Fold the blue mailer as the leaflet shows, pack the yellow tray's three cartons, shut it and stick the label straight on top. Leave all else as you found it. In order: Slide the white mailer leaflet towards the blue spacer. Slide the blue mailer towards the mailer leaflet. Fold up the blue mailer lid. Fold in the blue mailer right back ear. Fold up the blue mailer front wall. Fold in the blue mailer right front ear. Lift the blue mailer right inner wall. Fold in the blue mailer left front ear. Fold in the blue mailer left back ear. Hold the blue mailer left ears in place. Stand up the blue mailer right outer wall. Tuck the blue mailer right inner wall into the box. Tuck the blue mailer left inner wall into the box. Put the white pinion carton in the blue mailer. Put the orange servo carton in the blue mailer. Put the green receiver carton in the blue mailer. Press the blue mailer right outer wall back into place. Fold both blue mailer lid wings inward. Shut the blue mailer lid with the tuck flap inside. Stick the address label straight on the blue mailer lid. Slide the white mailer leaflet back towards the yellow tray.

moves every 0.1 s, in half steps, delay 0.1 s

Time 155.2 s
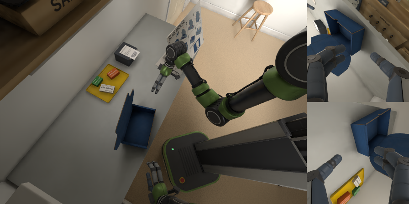C567 R521675344461566436476426438067t500457646i512541646m488541647e588639299 L512672240471564571487571431052t500535646i512467646m488466647e614639194

R528498517501506498500 L502498522499508502500 B500498512
R526498517500506500500 L503498519 B500498511
R524498516500506500500 L502498516500506500500 B501499510
R522498514500506500500 L503500514 B501499510
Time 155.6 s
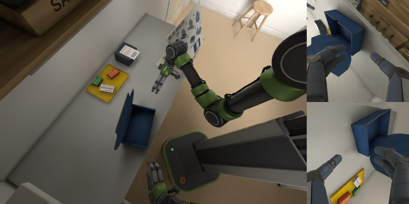C567 R521675344461566436476426438067t500457646i512541646m488541647e586639298 L513672240471564571487571430052t500535646i512467646m488466647e614639195

R519498511 L501498513500506500500 B501499509
R517498510500504500500 L501498512 B500499507
R514500508 L502498510 B500499505
R512500508 L503498508500502500500 B500500504
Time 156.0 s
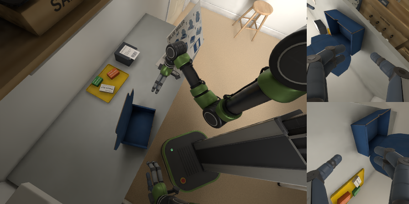C567 R521675344461566436476426438067t500457646i512541646m488541647e585639298 L512672240471564571487571430052t500535646i512467646m488466647e614639195

R511498505500502500500 L504500506 B500500504
R507498503
L502500501
hold
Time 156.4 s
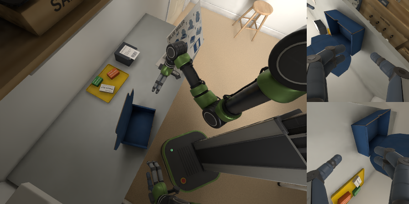C567 R522675344461566436476426438067t500457646i512541646m488541647e585639297 L513672240471564571487571430052t500535646i512467646m488466647e614639196

hold
R461506513513492500500
R419512526528486498500
R382516535539480496500
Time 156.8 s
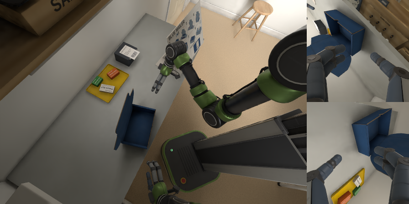C567 R519675345462568437476427436067t500457646i512541646m488541647e584639298 L513672240471564571487571430052t500535646i512467646m488466647e614639196

R368518537544478496500
R364514531545478494500
R364510527546478495500
R364504518547480493500
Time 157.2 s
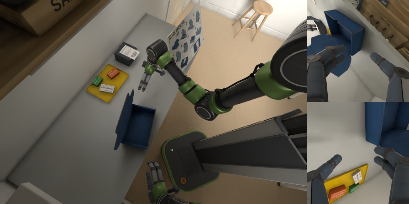C567 R497679352472583452484447417067t500457646i512541646m488541647e573638308 L512672241471564571487571430052t500535646i512467646m488466647e614639196

R363500513547480493500
R362500508546480495500
R359500504546480495500
R356502501546480497500
